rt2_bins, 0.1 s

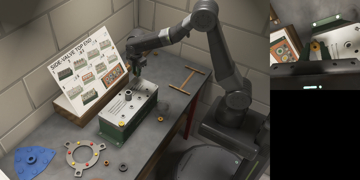R 578 96 176, 0 0 -100, -98 21 0, 27. Base. Camera -27 996 1149, 39 -58 -71, -82 -57 0

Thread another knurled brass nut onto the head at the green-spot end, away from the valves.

0 128 128 123 128 128 128 253 128 128 128
